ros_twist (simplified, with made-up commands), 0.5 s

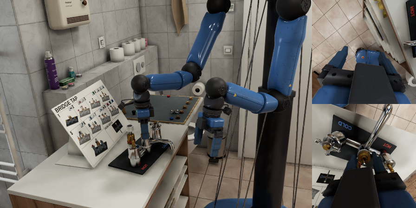R 591 -53 1011, 0 0 -100, 33 94 0, 48. L 464 215 1033, 20 0 -98, 0 -100 0, 94. Base. Camera 1003 980 1564, -39 -85 -36, -90 44 -7

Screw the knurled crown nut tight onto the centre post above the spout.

right_twist: {linear: {x: 0.000, y: 0.000, z: 0.000}, angular: {x: 0.00, y: 0.00, z: -0.01}}
right_gripper: {position: 0.024}
left_twist: {linear: {x: 0.000, y: 0.000, z: 0.000}, angular: {x: 0.00, y: 0.00, z: 0.00}}
left_gripper: {position: 0.094}
cmd_vel: {linear: {x: 0.000, y: 0.000}, angular: {z: 0.000}}
